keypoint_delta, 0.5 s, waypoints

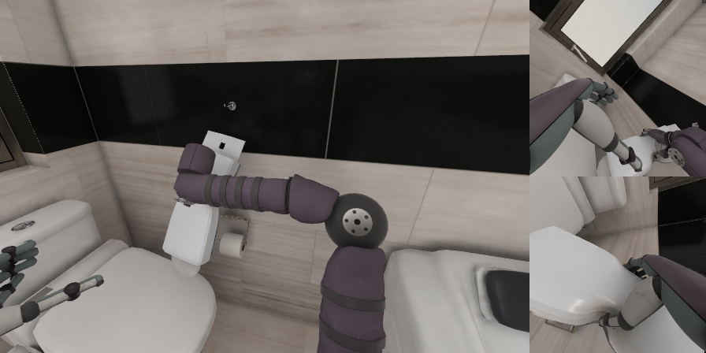R -212 352 635, 25 77 59, -92 1 39, 94, tips 17 1 141, 21 110 139, 3 109 140, -13 108 135, -28 112 118. L -311 250 230, 27 4 96, 94 20 -27, 114, tips 15 24 137, 21 -109 141, 4 -109 141, -13 -110 136, -28 -111 118. Head -39 24. Camera 1232, 0 41 91, 100 0 0

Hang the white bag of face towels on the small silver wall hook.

R455385518462510519505462525t497516499i501493501m501494500r501496500l500495503 L500500500500500500500500500
